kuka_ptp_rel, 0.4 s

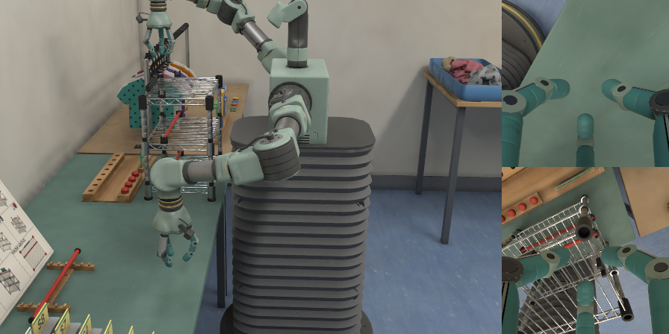R joints 136 40 -123 63 -109 133 -67, 520 -379 453, -1 0 -100, -82 -57 0, 36, tips 0 -26 147, 22 13 147, -23 13 147. L joints 67 89 -83 111 -115 87 62, 332 485 81, -1 -11 -99, 39 91 -10, 37, tips 0 27 147, 22 -13 147, -23 -13 147. Torso joints 278. Base. Camera 63 1864 850, 5 -93 -35, -100 -6 0

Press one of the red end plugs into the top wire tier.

R: PTP_REL {A1 0.07, A2 0.11, A3 -0.04, A4 0.10, A5 -0.01, A6 0.01, A7 -0.03}
R: GRIP(36.0)
L: PTP_REL {A1 0.00, A2 -0.01, A3 0.03, A4 0.06, A5 -0.05, A6 0.05, A7 0.06}
L: GRIP(37.0)
SET_base({forward 0.1, left 0.8, turn_left -1.21})
